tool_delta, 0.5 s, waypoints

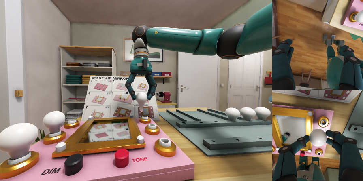R 20 32 360, 0 100 0, 95 0 30, 40, tips 0 -29 145, 12 28 147, -12 29 146. L -358 -41 14, 0 100 0, 94 0 34, 126, tips 0 75 145, 12 -74 147, -12 -74 147. Base. Head -20 2. Camera 177, 0 3 100, 100 0 0

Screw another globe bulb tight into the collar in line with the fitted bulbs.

R543312504500501435486t500512497i500491498m500491498 L500500500500500500500 B500500500
